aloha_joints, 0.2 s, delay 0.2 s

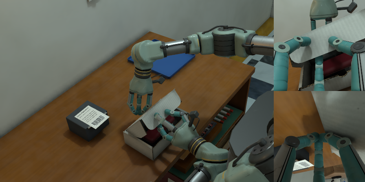R joints 75 9 -80 56 113 -92 -59, 609 4 80, -1 28 -96, -65 73 22, 0, tips 0 -8 146, 4 4 146, -9 3 146. L joints 38 27 -93 120 -25 -100 -141, 480 29 138, 98 -19 4, -20 -97 17, 39, tips 0 29 147, 23 -14 146, -23 -14 146. Torso joints 410. Base. Camera -29 674 963, 53 -55 -65, -77 -63 -9
[0.663, 0.463, -1.620, 2.102, -0.436, -1.745, -2.460, 0.27, 0.000, 0.029, 0.147, 0.023, -0.014, 0.146, -0.023, -0.014, 0.146, 1.316, 0.153, -1.399, 0.977, 1.971, -1.599, -1.025, 0.00, 0.000, -0.008, 0.146, 0.004, 0.004, 0.146, -0.009, 0.003, 0.146, 0.410, 0.000, 0.000, 0.000]

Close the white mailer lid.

[0.508, 0.326, -1.373, 2.159, -0.168, -1.923, -2.419, 0.26, 0.000, 0.025, 0.146, 0.023, -0.014, 0.146, -0.023, -0.014, 0.147, 1.308, 0.198, -1.414, 1.104, 1.882, -1.534, -0.973, 0.00, 0.000, -0.006, 0.144, 0.001, 0.003, 0.144, -0.004, 0.002, 0.144, 0.410, 0.000, 0.000, 0.000]
